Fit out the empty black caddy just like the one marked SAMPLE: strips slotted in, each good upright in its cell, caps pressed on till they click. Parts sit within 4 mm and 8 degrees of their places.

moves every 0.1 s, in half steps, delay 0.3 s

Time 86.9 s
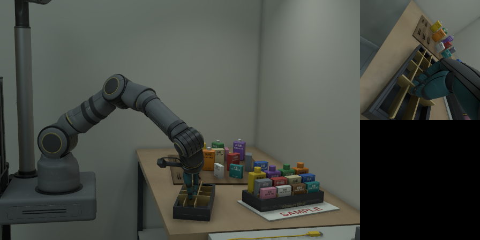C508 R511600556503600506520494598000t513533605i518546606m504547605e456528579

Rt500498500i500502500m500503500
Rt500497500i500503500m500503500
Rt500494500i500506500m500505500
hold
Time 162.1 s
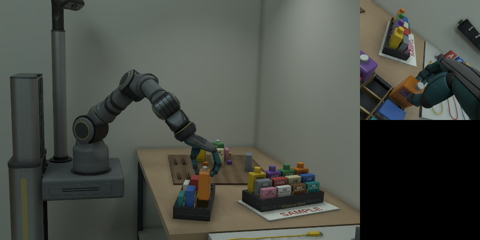C508 R520580548503600509599498485027t512520604i517559605m503559605e463526617

R492508501
R496510503
R498514502
R499518504
R498520502
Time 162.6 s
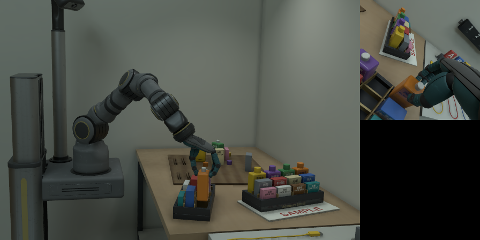C508 R519581548503600508599498485027t512520604i517559605m503559605e463526617

R498520502
hold
R500506500
hold
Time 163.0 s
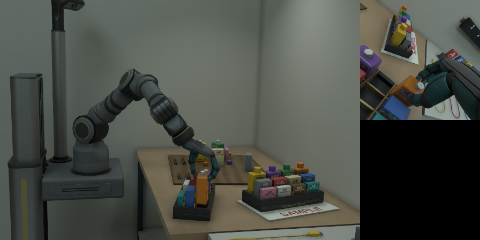C508 R519584548503600508599498485027t512520604i517559605m503559605e464526618

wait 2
R500506500
R500514500
R500520500
R502520502
